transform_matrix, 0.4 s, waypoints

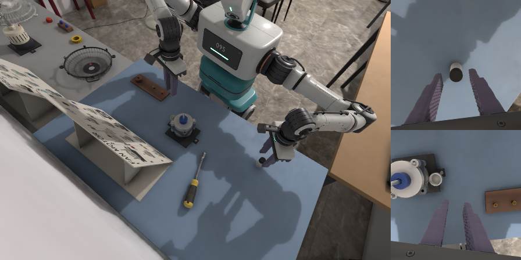R 398 -29 1110, 1 0 -100, -12 -99 -1, 26. L 312 415 1025, 0 0 -100, -72 -69 0, 47. Base. Camera 757 398 1715, -41 -32 -85, -70 71 8
right matrix: 0.993 -0.120 0.007 0.398 -0.120 -0.993 0.005 -0.029 0.006 -0.006 -1.000 1.110; gripper: 0.026
left matrix: 0.691 -0.723 -0.001 0.312 -0.723 -0.691 -0.003 0.415 0.001 0.003 -1.000 1.025; gripper: 0.047
base: 0.000 0.000 0.000

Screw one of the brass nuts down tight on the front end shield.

right matrix: 0.936 -0.351 0.003 0.361 -0.351 -0.936 -0.003 -0.141 0.004 0.002 -1.000 1.015
left matrix: 0.691 -0.723 -0.001 0.312 -0.723 -0.691 -0.002 0.415 0.000 0.002 -1.000 1.025
